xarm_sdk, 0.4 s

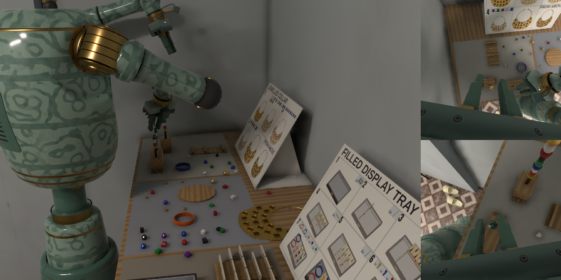R 397 64 145, 5 50 -87, 99 -10 0, 23. L 557 124 408, 19 -34 -92, -86 -50 0, 26. Base. Camera -505 -1140 591, 67 67 -32, 70 -71 -4
right.set_servo_cartesian([397.5, 64.2, 145.4, 180.0, -30.1, 84.2])
right.set_gripper_position(175)
left.set_servo_cartesian([557.0, 124.1, 408.0, 179.8, -22.8, -59.6])
left.set_gripper_position(204)
base.move(0.0, 0.0, 0.0)

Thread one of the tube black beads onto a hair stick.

right.set_servo_cartesian([397.4, 61.7, 168.2, 179.8, -30.1, 84.2])
